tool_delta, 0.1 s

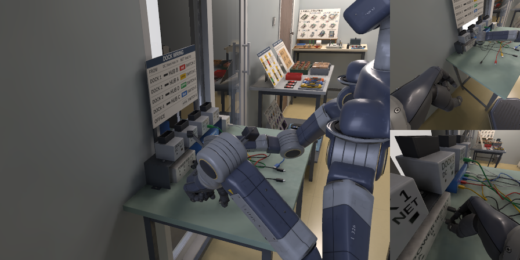R -32 680 1245, -51 83 22, 41 0 91, 2, tips 17 33 125, 17 54 126, 6 45 62, -10 43 55, -22 42 50. L 29 441 637, 29 93 24, 64 0 -77, 14, tips 15 -26 124, 16 -68 126, 6 -43 74, -10 -41 66, -21 -39 59. Base. Camera 714, -2 38 92, 100 6 0

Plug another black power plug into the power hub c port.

R504500503500500499498t503517495i502484494m500500501r499501500l500500500 L500500500500500500500t500500500i500500500m500500500r500500500l500500500 B500500500
